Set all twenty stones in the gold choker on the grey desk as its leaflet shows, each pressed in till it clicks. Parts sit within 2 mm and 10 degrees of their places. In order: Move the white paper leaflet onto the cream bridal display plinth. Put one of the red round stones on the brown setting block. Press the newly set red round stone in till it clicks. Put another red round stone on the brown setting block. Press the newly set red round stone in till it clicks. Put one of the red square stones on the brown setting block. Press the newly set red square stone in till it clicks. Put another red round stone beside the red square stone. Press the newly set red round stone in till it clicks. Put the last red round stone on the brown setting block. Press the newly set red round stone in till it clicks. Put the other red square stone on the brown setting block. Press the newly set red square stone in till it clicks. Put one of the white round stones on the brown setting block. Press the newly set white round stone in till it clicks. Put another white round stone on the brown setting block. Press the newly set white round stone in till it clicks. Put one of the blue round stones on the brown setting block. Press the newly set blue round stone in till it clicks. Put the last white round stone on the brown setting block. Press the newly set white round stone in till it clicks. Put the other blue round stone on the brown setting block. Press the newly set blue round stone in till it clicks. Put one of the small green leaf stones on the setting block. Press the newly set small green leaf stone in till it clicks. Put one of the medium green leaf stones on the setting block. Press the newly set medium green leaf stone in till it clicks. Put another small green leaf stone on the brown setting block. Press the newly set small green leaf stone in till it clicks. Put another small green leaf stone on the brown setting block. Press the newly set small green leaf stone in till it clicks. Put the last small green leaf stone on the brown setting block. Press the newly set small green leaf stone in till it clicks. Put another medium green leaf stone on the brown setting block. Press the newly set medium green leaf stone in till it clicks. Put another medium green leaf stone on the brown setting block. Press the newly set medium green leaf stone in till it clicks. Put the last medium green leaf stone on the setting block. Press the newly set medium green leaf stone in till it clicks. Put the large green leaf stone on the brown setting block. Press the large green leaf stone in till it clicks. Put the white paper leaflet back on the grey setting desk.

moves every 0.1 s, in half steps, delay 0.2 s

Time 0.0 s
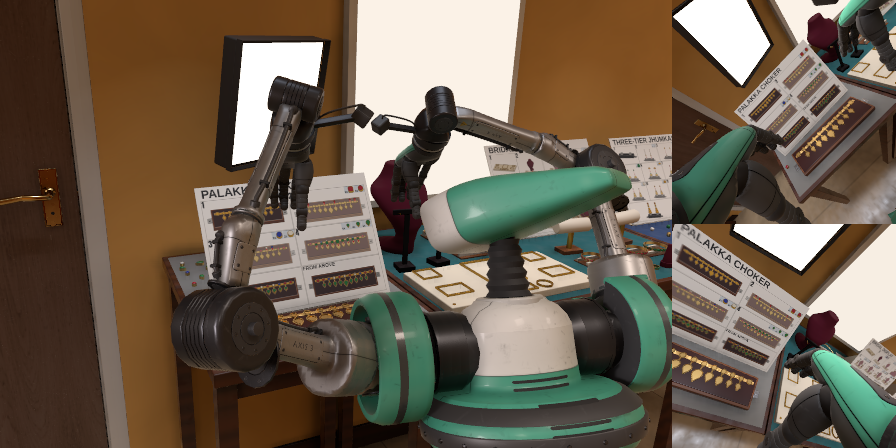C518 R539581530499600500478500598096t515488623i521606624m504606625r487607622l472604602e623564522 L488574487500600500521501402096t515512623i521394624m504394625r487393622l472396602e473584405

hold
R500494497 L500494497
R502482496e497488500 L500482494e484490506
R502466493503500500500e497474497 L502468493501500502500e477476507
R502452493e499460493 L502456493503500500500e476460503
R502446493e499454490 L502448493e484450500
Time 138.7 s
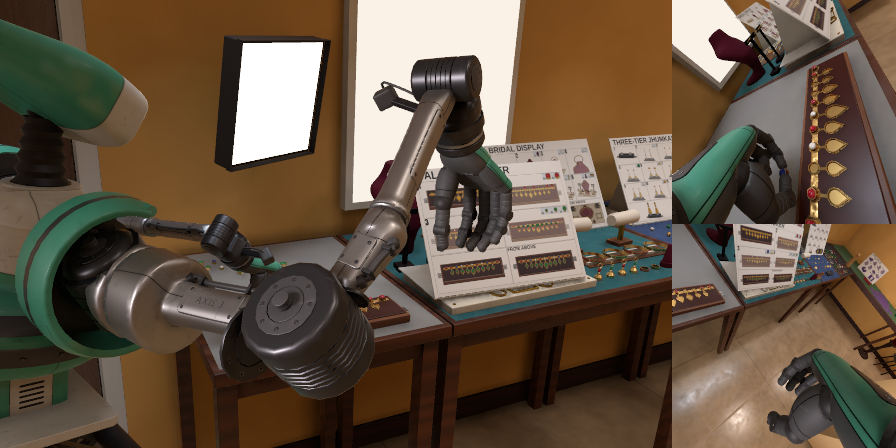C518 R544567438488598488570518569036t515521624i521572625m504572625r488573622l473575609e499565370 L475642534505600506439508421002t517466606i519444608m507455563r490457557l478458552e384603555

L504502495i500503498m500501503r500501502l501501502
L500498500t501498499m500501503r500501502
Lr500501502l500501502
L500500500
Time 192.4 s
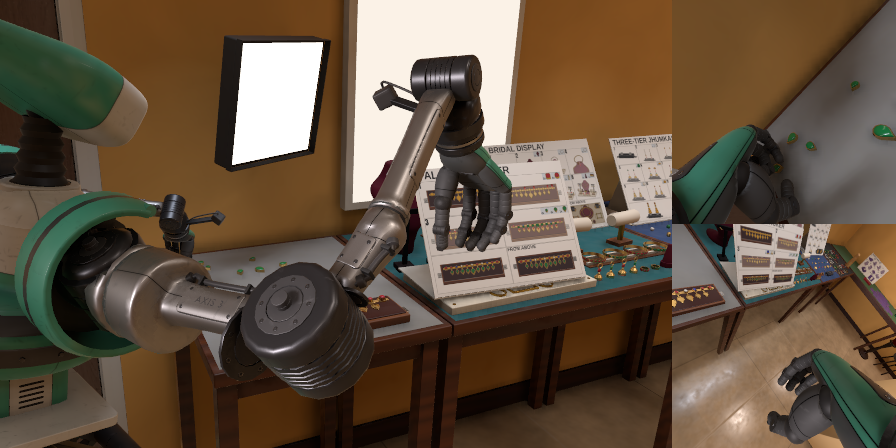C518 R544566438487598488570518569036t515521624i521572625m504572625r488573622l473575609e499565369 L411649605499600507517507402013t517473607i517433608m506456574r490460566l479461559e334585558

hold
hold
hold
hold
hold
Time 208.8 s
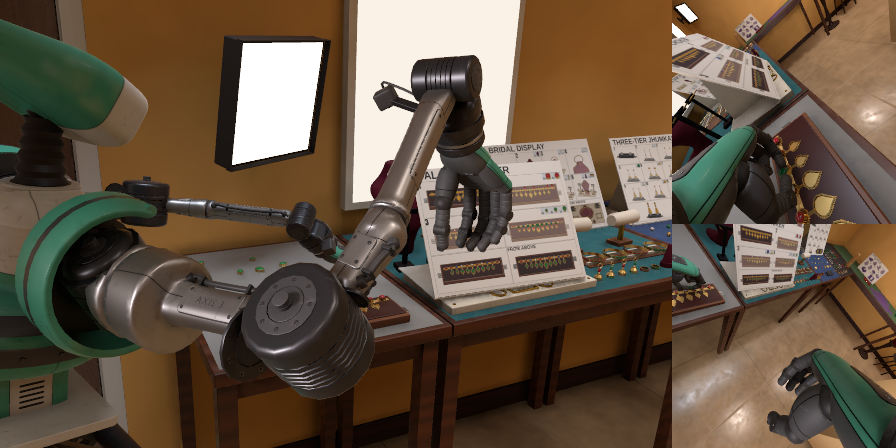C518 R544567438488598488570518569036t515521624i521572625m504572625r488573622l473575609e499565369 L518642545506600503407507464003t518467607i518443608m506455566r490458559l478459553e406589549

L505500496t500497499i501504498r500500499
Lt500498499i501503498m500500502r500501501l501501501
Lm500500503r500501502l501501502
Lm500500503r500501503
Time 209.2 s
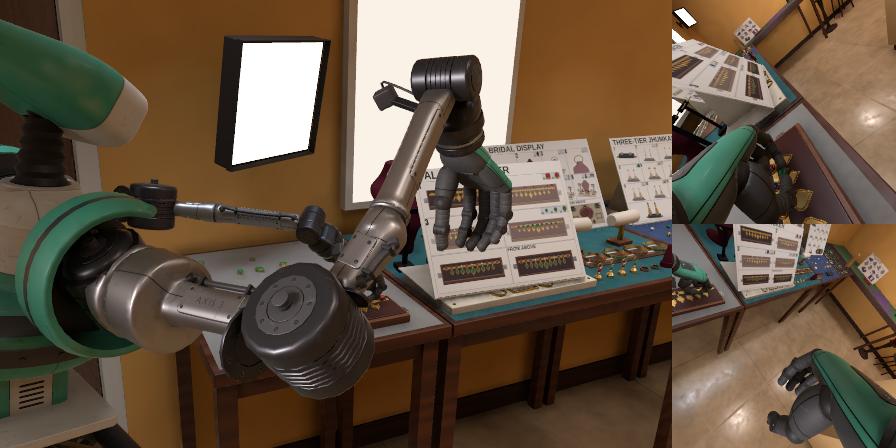C518 R544566438488598488570518569036t515521624i521572625m504572625r488573622l473575609e499565370 L522642543507600503407508465003t518467607i519443608m506456564r490458557l478458552e411589545

Lm500500502l500501502
L498500501
hold
L498500501
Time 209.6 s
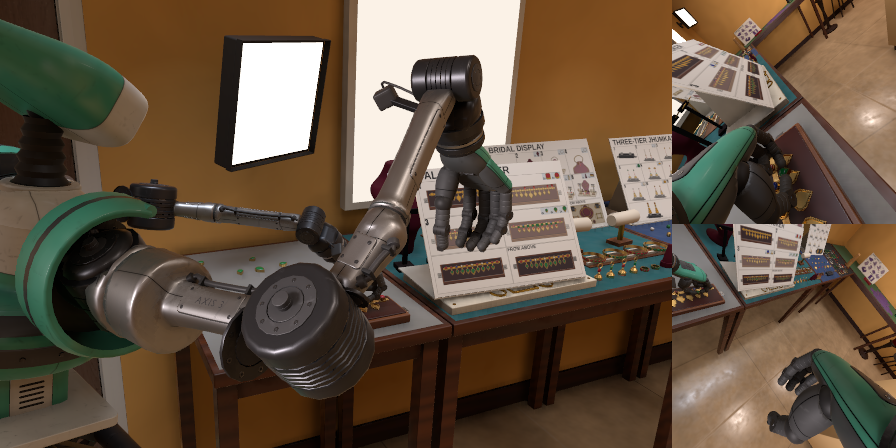C518 R544567438487598488570518569036t515521624i521572625m504572625r488573622l473575609e499565370 L522642543507600503407508465003t518467607i519443608m506456567r490459560l478460554e411589545

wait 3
L499506498498496501500
L499512498498494501500
L499514498500494500500
L500510500
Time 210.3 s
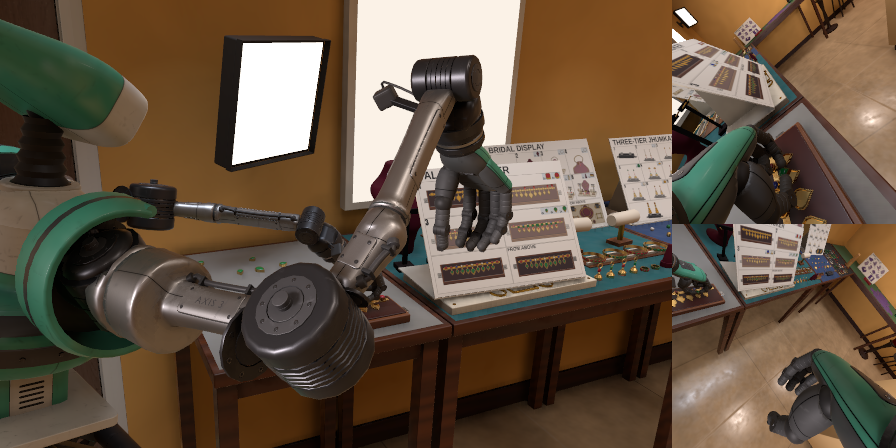C518 R544567438487598488570518569036t515521624i521572625m504572625r488573622l473575609e499565370 L522643543507600503407507464003t518467607i519443608m506456567r490459560l478460554e411590544

L500506500
hold
hold
hold
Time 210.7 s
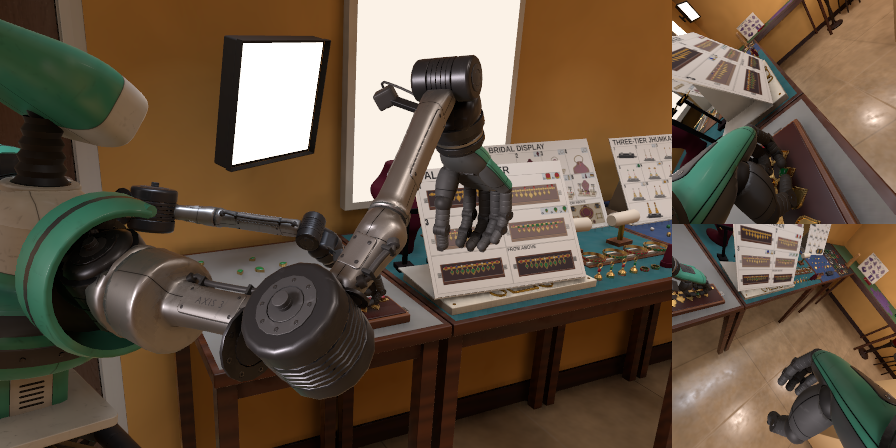C518 R544567438487598488570518569036t515521624i521572625m504572625r488573622l473575609e499565370 L522645543507600503408508462003t518467607i519443608m506456567r490459560l478460554e411591544

Lt500499499i500502499
L500498500500498500500t501500500i500501500
Lt500501500i500499500
L500496500t500502500i500498500
L500492500t500503501i500497500
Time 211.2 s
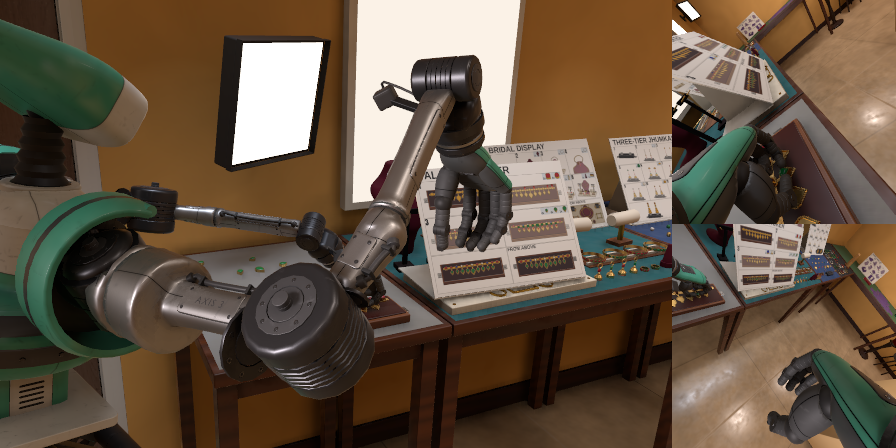C518 R544567438487598488570518569036t515521624i521572625m504572625r488573622l473575609e499565370 L522645543507600503408508461003t518467607i519442608m506456567r490459560l478460554e411591544

L500486500t500503500i500497500
L500486500i499496500m500501503r500500502l500500502
L498488501t499500499m500501505
Li499498499m500500505
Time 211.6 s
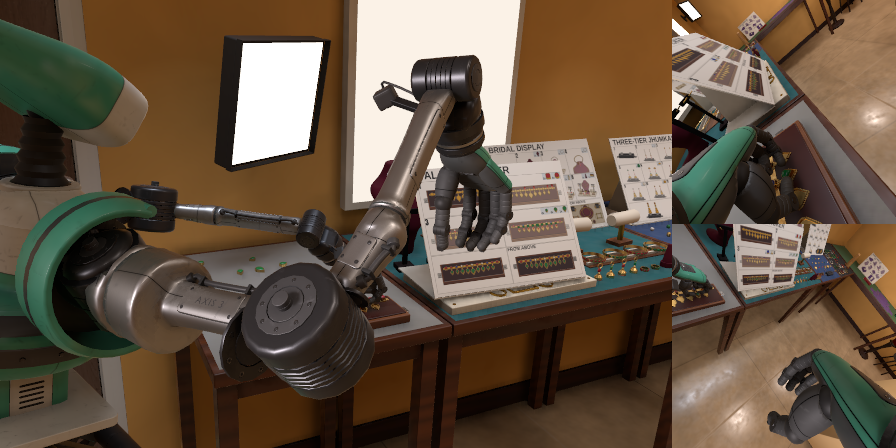C518 R544567438487598488570518569036t515521624i521572625m504572625r488573622l473575609e499565370 L522643543507600503408508461008t518470607i519438608m506456567r490459560l478460555e411590544

Lm500500504r500500502l500500502
Lr500500502
Lm500500502r500500502
Lt500497500i500503500r500501503l501501502
Lt500495500i500505500
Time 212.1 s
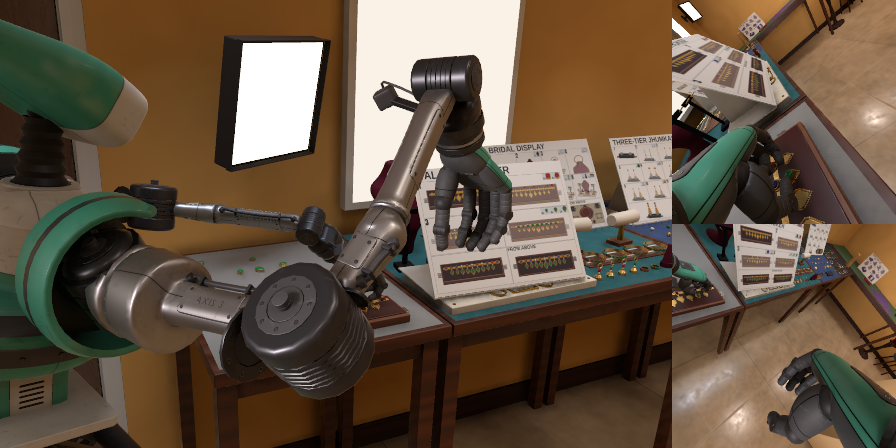C518 R544567438487598488570518569036t515521624i521572625m504572625r488573622l473575609e499565370 L522643543507600503408508461008t517470606i518436608m506457573r490459563l478460558e411590545

L499500498500502500500
Li500505500
L500500500i500505500
Lt500499500i500505500
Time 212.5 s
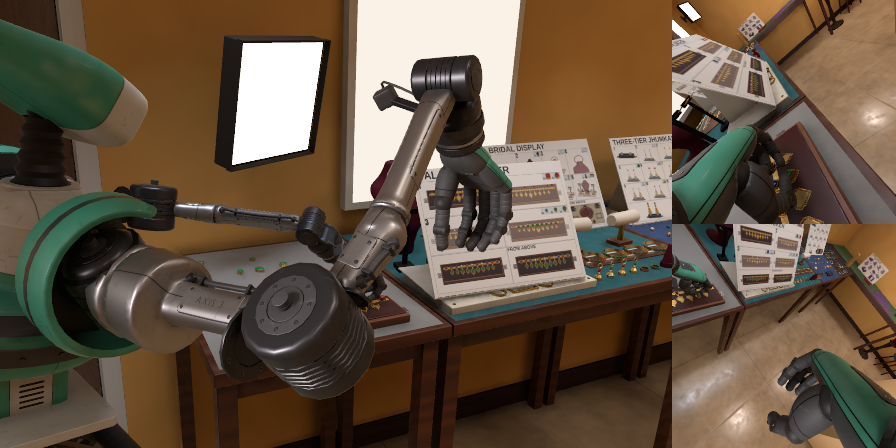C518 R544567438487598488570518569036t515521624i521572625m504572625r488573622l473575609e499565370 L522643543507600503408508462001t517465606i518441608m506457574r490460566l479461559e411590545

L500502500t500498500i500505500
L500508500t500497500i500505500
L500516500t500497500
L500518500t500497500i500502499
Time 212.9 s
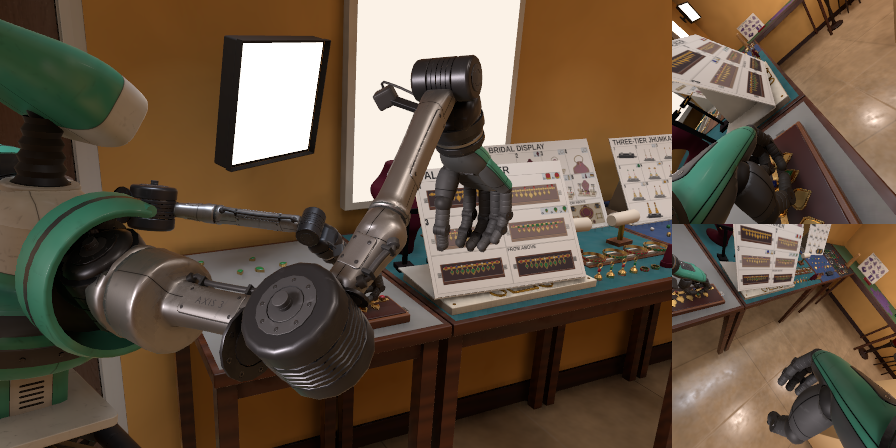C518 R544567438487598488570518569036t515521624i521572625m504572625r488573622l473575609e499565370 L522643543507600503408508462000t517464606i519446608m506457574r490460566l479461559e411590544

L497522500t500497501
L498526501
L498528504
Lt501498502
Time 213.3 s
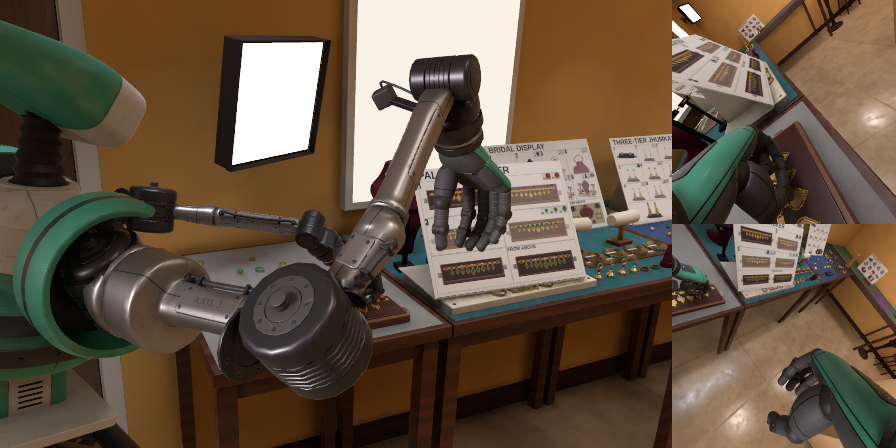C518 R544566437488598488570517569036t515521624i521572625m504572625r488573622l473575609e499565370 L522644542508600503408508462000t517460605i519448607m506457574r490460566l479461559e411591544

hold
L500514503
L500502503
L500500503t501498501
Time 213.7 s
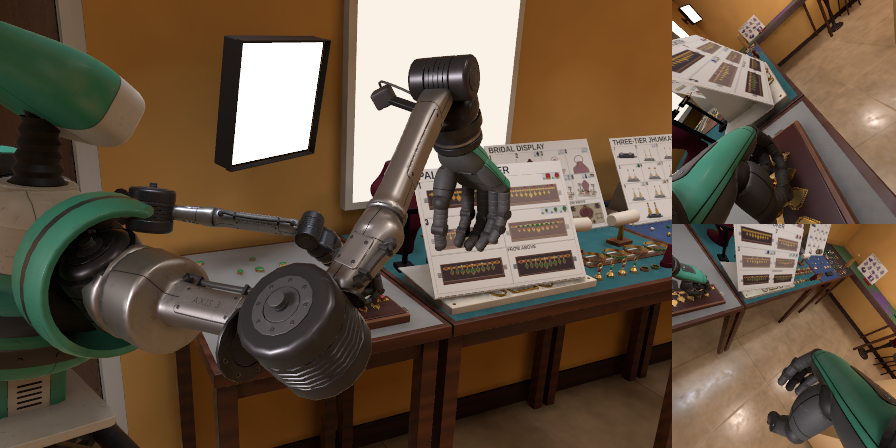C518 R544566437488598488570517569036t515521624i521572625m504572625r488573622l473575609e499565369 L522644542508600503408509462000t517459605i519447607m506456574r490460566l479461559e411591544

Lt501496497i501505497m500500499r500500499l500500499
Lt502488492i502512492m500500497r500500497l500500498
Lt503483488i504517488l501500497
Lt503484489i503516489
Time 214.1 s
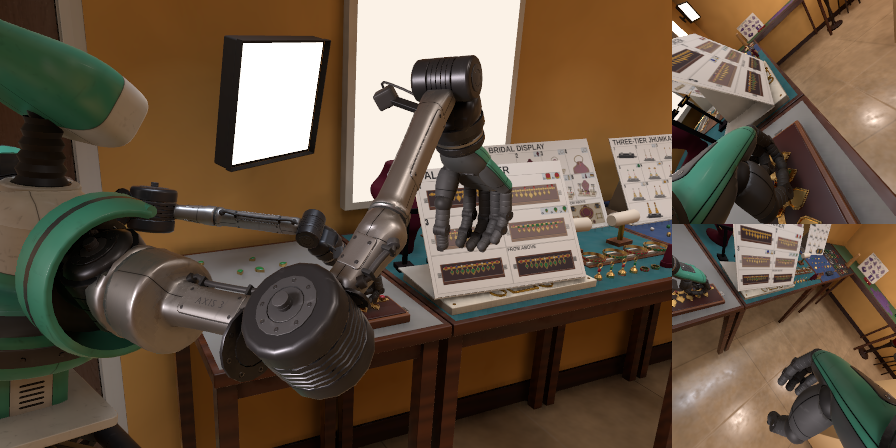C518 R544566438487598488570518569036t515521624i521572625m504572625r488573622l473575609e499565370 L522644542507600503408508462000t517459605i519448607m506456573r490460565l479461558e411591544

L500494500t502490493i502510493l501500500
L500486503t501503499i499495499m500500502r500500502l500500502
L491482512500496500500t500512501i498485501e493484511
L478484527500490500500t500513502i498485501m500500502r500500502l500500502
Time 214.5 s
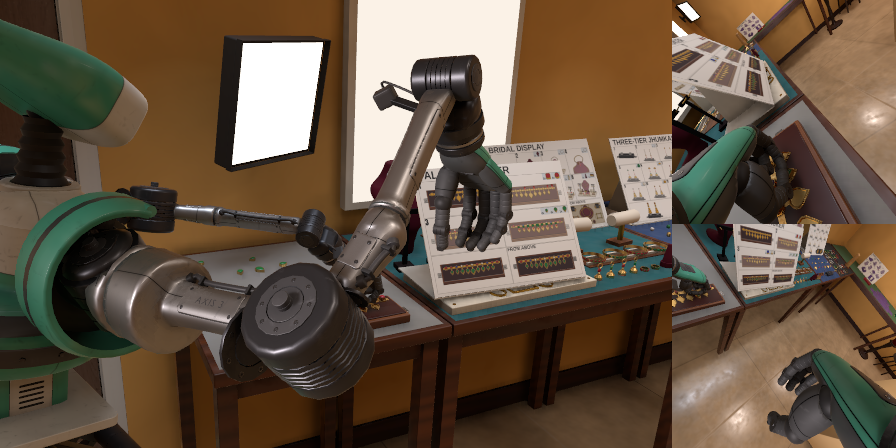C518 R544566438487598488570518569036t515521624i521572625m504572625r488573622l473575609e499565370 L522644542507600503408508462000t517459605i519449607m506456571r490460563l479461557e411591544

L458490550500482500500t499512503i498489502m500500501
L441496574500474500500t500506501m500500501r500500501l500500501
L429500591500466500500
L422502599498464501500e439498542
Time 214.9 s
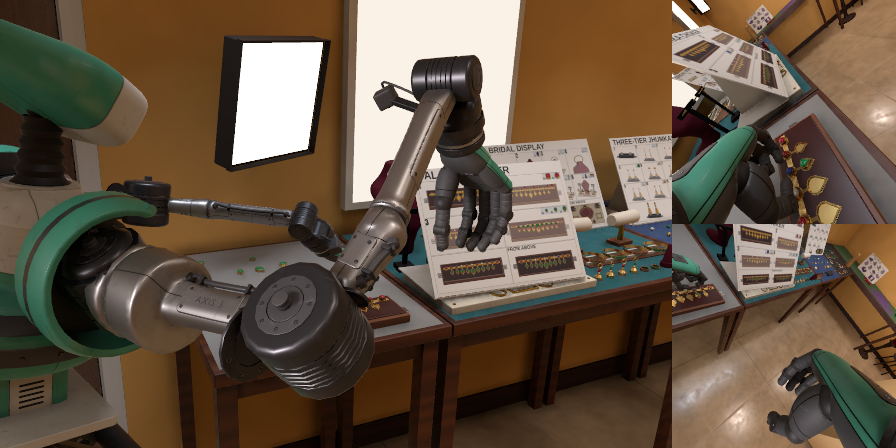C518 R544567438487598488570518569036t515521624i521572625m504572625r488573622l473575609e499565369 L514641552507600504413508451013t517473607i517433608m506457574r490460566l479461559e404589550

L422510601498462501500e440496537
L422516601501462502500
L421524600501462502500
L420526603501464502500
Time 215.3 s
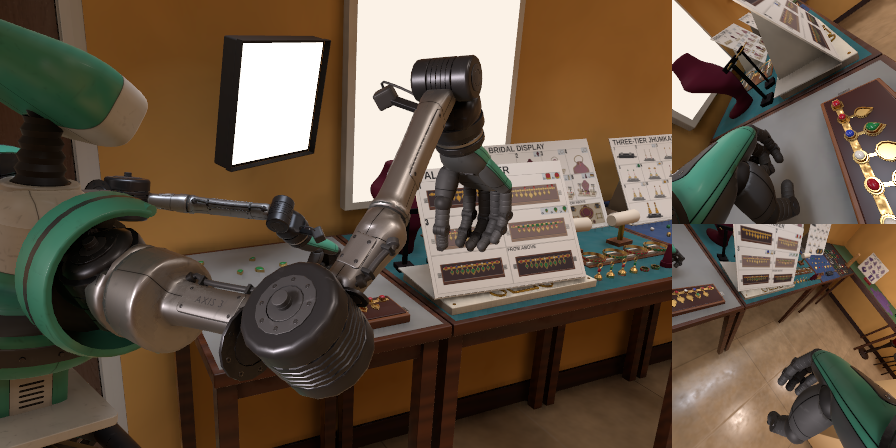C518 R544566438487598488570518569036t515521624i521572625m504572625r488573622l473575609e499565369 L499642570506600505427508432013t517473607i517433608m506456574r490460566l479461560e394589556

L420520603500464500500e451502518
L421512600500462500500e454494516
L421504600500462500500e460494514
L421502600500462500500e463496511
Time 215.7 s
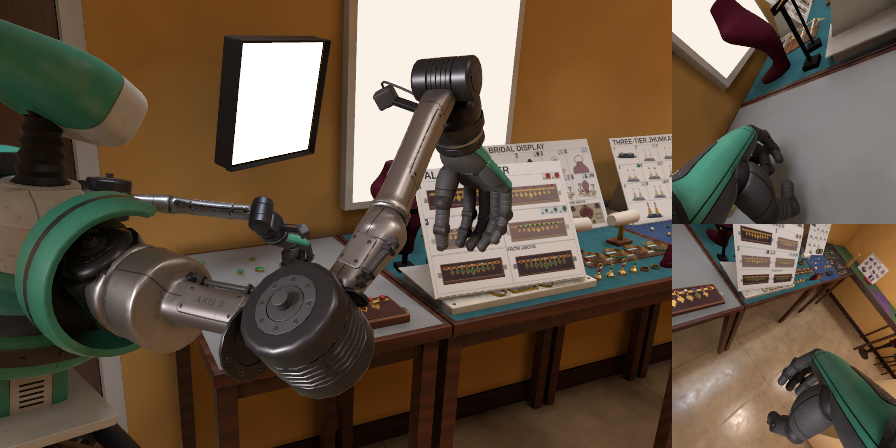C518 R544566438487598488570518569036t515521624i521572625m504572625r488573622l473575609e499565369 L480647593504600506450508414013t517473607i517433608m506456574r490460566l479461560e380590561

L420502603500464500500e469496509
L422504601501464502500e475496507
L424506595501464502500e482498504
L433508583500468500500e492500503
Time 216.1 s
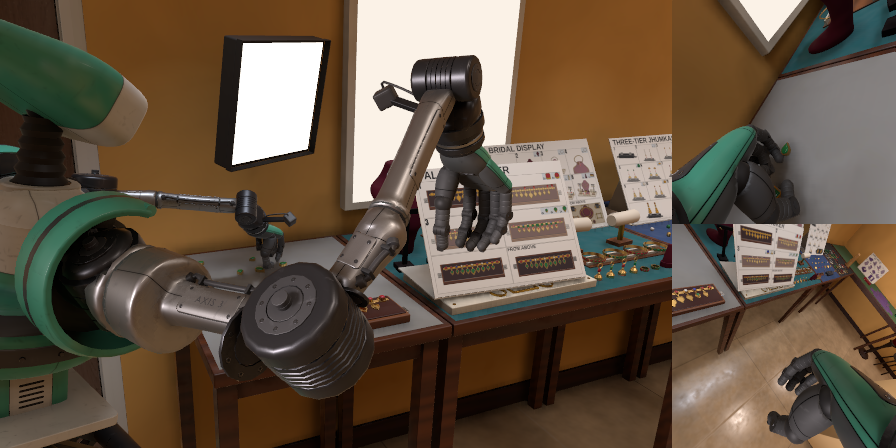C518 R544566438487598488570518569036t515521624i521572625m504572625r488573622l473575609e499565369 L465647611503600507471507405013t517473607i517433608m506456574r490460566l479461560e374589562

L452504563500476500500
L470506539500486500500
L487504515501494502500
hold
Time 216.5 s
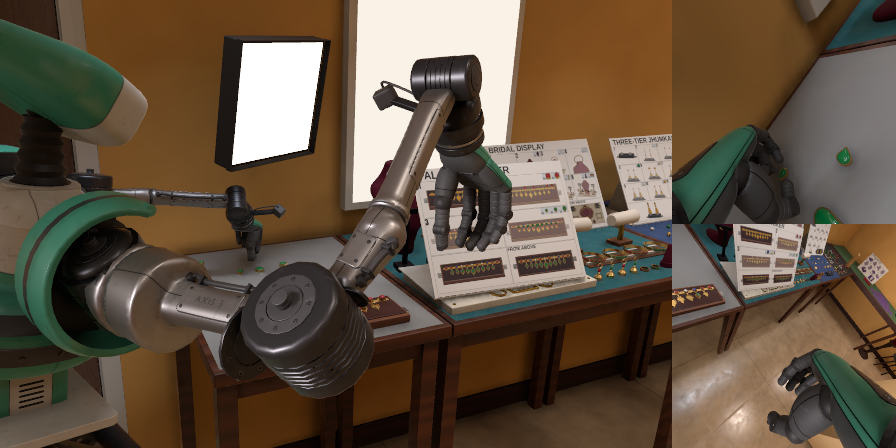C518 R544566438488598488570518569036t515521624i521572625m504572625r488573622l473575609e499565369 L452649626501600507491507401014t517473607i517433608m506456574r490460566l479461560e371589563

L500498500
L500498500
hold
hold
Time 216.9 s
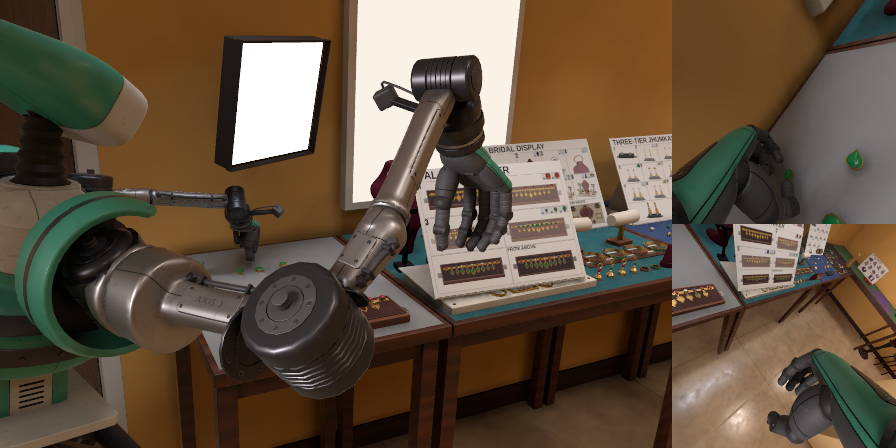C518 R544567438487598488570518569036t515521624i521572625m504572625r488573622l473575609e499565369 L451649627500600507492507401014t517473607i517433608m506456574r490460566l479461560e371589563

hold
L502500499
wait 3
L497508500
L497514500
L498518501
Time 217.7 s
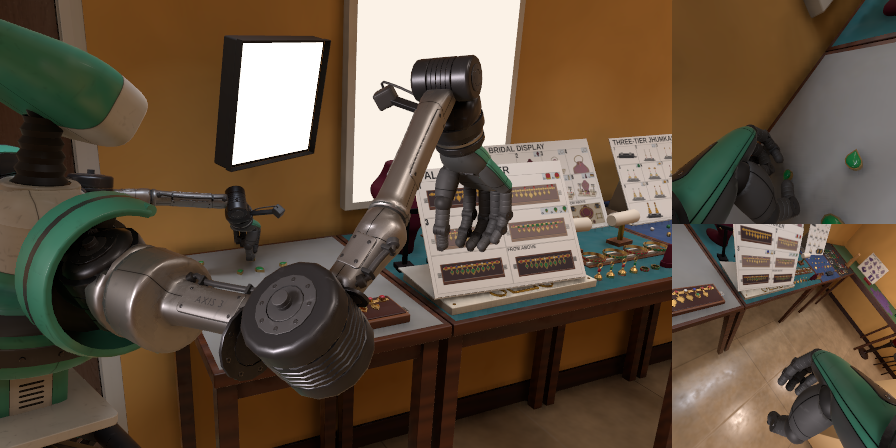C518 R544567438487598488570518569036t515521624i521572625m504572625r488573622l473575609e499565369 L451649627500600507492507401014t517473607i517433608m506456574r490460566l479461560e372589563

L501512502
L500508500
hold
hold
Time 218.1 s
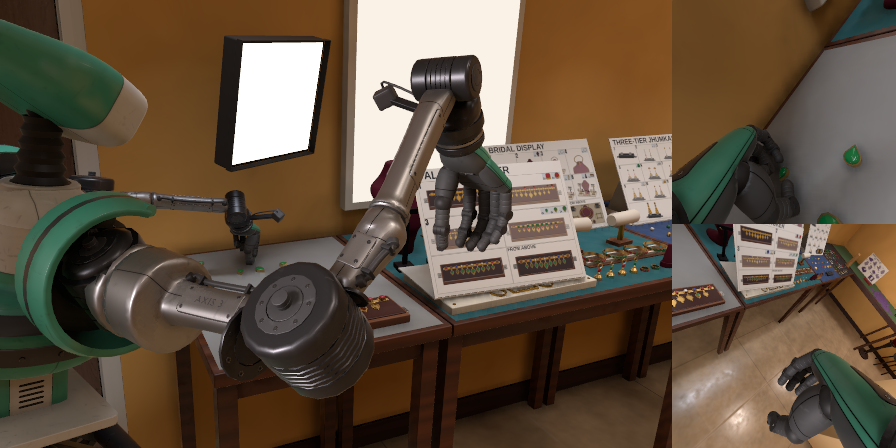C518 R544567438487598488570518569036t515521624i521572625m504572625r488573622l473575609e499565369 L451653627500600507492507401014t517473607i517433608m506456574r490460566l479461560e372590562

hold
L500500500t500495500i501505500
hold
Li501505500
Li500505500
Lt500499500i500505500
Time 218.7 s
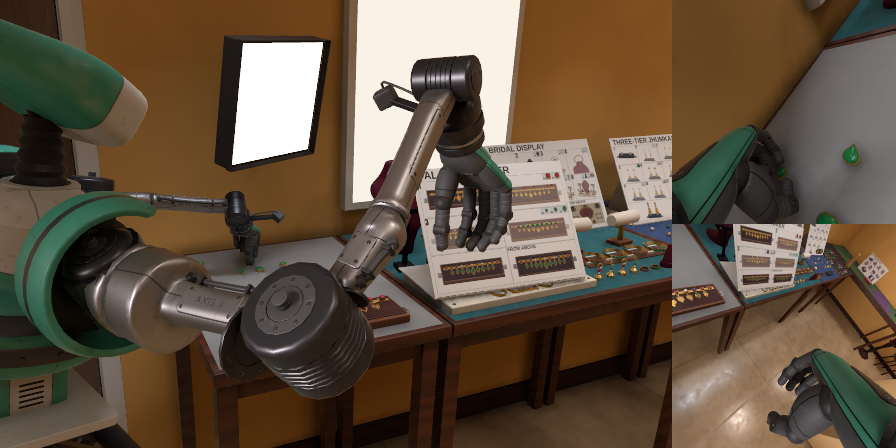C518 R544567438487598488570518569036t515521624i521572625m504572625r488573622l473575609e499565369 L451653627500600507492507401008t517470607i518437608m506456574r490460566l479461560e372590562

Lt500498500i500505500
Lt500497500i501506500
Lt500500499i500502499
Lt501498498i501503497m500500498r500500498l500500498
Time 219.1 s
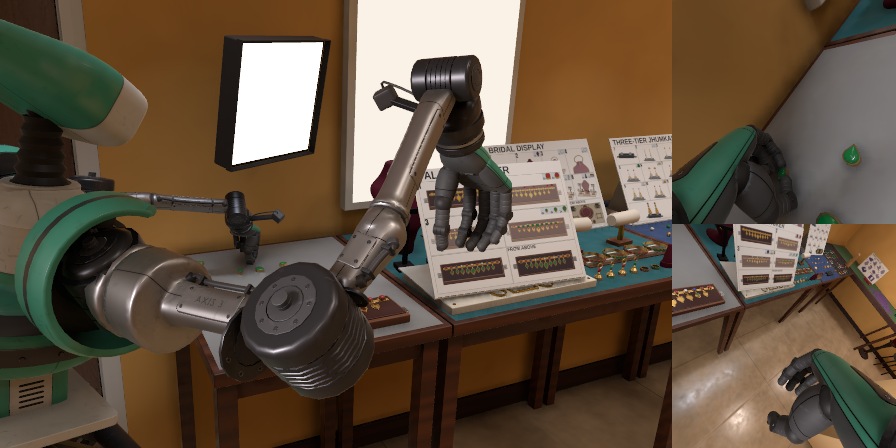C518 R544567438487598488570518569036t515521624i521572625m504572625r488573622l473575609e499565369 L451653627500600507492507401004t517468607i518442609m506456574r490460566l479461560e372590562

Lt501496497i501504496m500500497r500500497l501500497
L500492500i501503498m500500497
L500480500t500496498i501506498m500500497r500500497l501499497
L505472494500498497500m500500497r500500497
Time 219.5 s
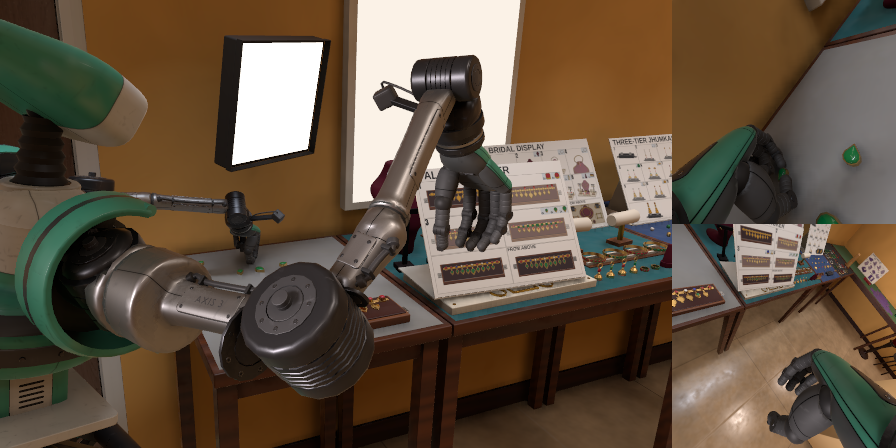C518 R544567438487598488570518569036t515521624i521572625m504572625r488573622l473575609e499565369 L451653627500600507492507401003t518467606i519442608m507456572r490460564l479461558e372590562

L514472482499496498500m500500497l500500498
L532480463500492500500m500500497r500500497l500500498
L556490439500486500500
L574500417500482500500m500500497r500499497l500499498e571504480
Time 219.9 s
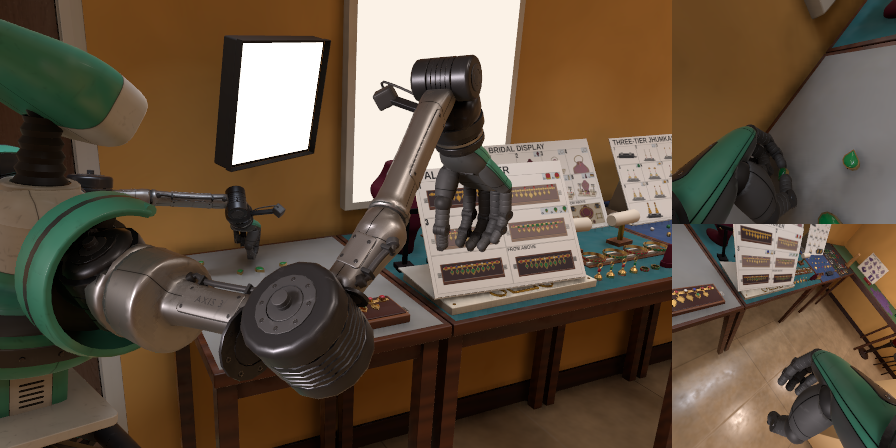C518 R544566438487598488570518569036t515521624i521572625m504572625r488573622l473575609e499565369 L452648626501600507494507400002t518467606i519442609m507456569r490460561l479460555e372589563

L584504406498478501500e589504471
L583506405501478502500m500500497r500499498l500499498e594506462
L580510410501480502500e594508452
L566508426500484500500e580506453
